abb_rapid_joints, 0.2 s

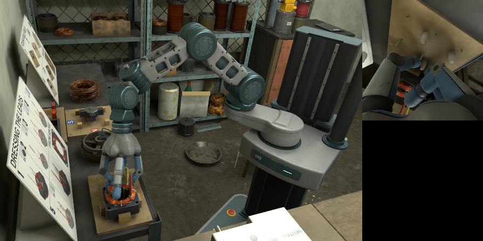R joints 78 -51 43 84 -31 40 -138, 589 -255 36, 29 29 -91, -69 72 1, 17, tips 0 -18 158, -24 0 98, 0 18 158, -124 0 138. Torso joints 554. Base. Camera 1033 282 704, -68 -51 -53, -64 77 8
MoveAbsJ [77.7,-50.9,43.3,83.9,-30.7,40.3,-137.6], vmax, fine, tool0;
g_MoveTo 17.2;
Set_thumb [0.0,-17.9,157.5];
Set_index [-23.6,0.0,98.1];
Set_middle [0.0,18.3,157.9];
Set_ring [-123.7,0.0,137.9];
Set_torso [554.4];
Set_base [0.0,0.0,0.0];

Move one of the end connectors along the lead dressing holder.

MoveAbsJ [77.7,-51.0,43.2,83.9,-30.6,40.2,-137.6], vmax, fine, tool0;
g_MoveTo 8.0;
Set_thumb [0.0,-11.9,157.5];
Set_index [-23.5,0.0,98.1];
Set_middle [0.0,11.3,157.9];
Set_ring [-124.0,0.0,137.7];
Set_base [0.3,0.0,0.0];
